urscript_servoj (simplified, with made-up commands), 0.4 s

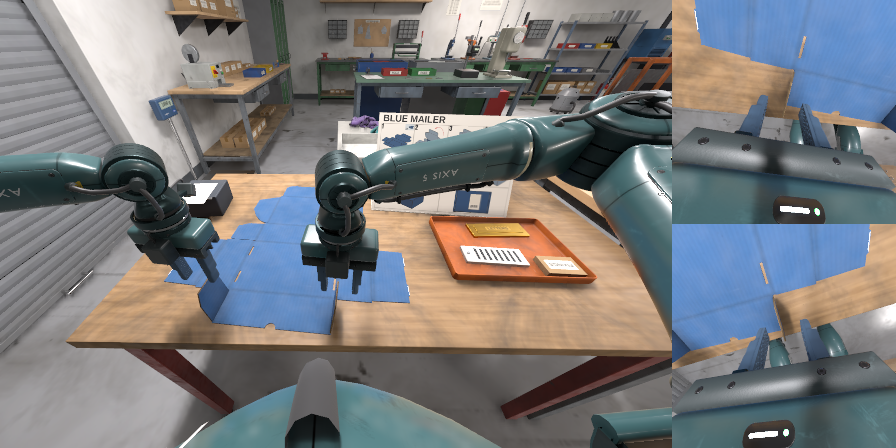R joints 105 22 -100 114 -79 81 102, 352 -29 102, 0 0 -100, -19 -98 0, 45. L joints 116 56 -115 118 -79 81 48, 396 234 101, 0 0 -100, -18 -98 0, 45. Torso joints 308. Base. Head -4 40. Camera 114 -6 445, 76 -5 -64, -7 -100 0
right: servoj([1.8267, 0.3783, -1.7388, 1.9970, -1.3818, 1.4141, 1.7728])
right: rq_move(152)
left: servoj([2.0165, 0.9744, -2.0119, 2.0625, -1.3820, 1.4060, 0.8338])
left: rq_move(152)
set_torso([0.308])
set_base([0.000, 0.000, 0.0000])
set_head([-0.0690, 0.6985])

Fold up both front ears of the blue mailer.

right: servoj([1.8152, 0.3631, -1.7470, 1.9878, -1.3946, 1.4049, 1.7789])
left: servoj([1.9992, 0.9556, -2.0127, 2.0656, -1.3925, 1.3890, 0.8562])
set_base([0.000, 0.000, -0.0005])
